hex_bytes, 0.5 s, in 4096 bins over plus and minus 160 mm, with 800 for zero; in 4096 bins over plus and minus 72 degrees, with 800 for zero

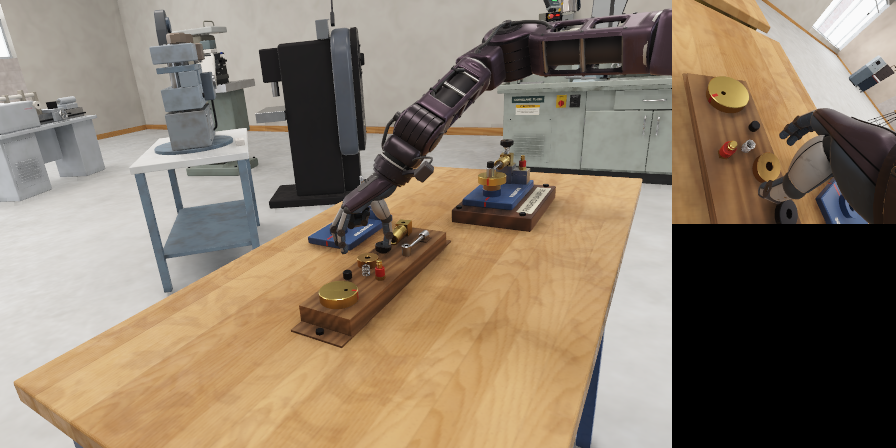R 19 308 722, 0 100 0, -100 0 -2, 58, tips 13 5 105, 20 75 106, 5 75 105, -8 33 55, -18 32 50. Camera 379, -3 35 94, 100 10 0

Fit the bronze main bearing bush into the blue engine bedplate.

7F27EE89F8008008006057FF8278007FF7CE8007FF7C5800800800800800800800
